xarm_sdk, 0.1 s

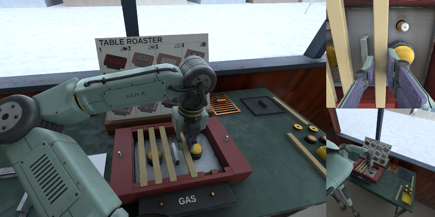R 503 -131 83, 0 0 -100, 0 -100 0, 19. Base. Camera 239 -14 477, 75 -13 -65, -17 -99 0
arm.set_servo_cartesian([502.8, -130.8, 83.0, 179.9, 0.1, 0.2])
arm.set_gripper_position(136)
base.move(0.0, 0.0, 0.0)

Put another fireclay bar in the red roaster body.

arm.set_servo_cartesian([502.7, -130.8, 83.0, 179.9, 0.1, 0.2])
arm.set_gripper_position(208)
